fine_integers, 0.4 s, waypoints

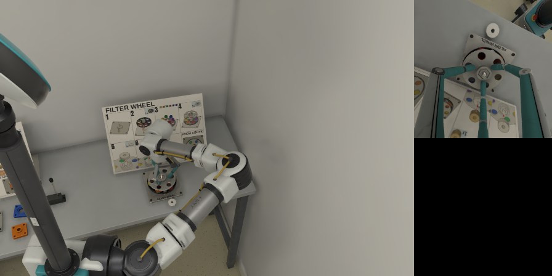R 557 -168 55, 1 1 -100, -25 97 1, 45, tips 0 -28 199, 25 15 199, -25 15 199. Base. Camera -454 -385 1531, 64 3 -76, 8 -100 4
55666,-16770,5465,-4023,31074,151,4508,0,-2810,19901,2488,1495,19915,-2537,1543,19931,0,0,0

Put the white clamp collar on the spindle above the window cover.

55431,-16890,7308,-3924,31168,1,4727,0,-2918,19896,2737,1612,19911,-2586,1457,19927,-1,-45,-1
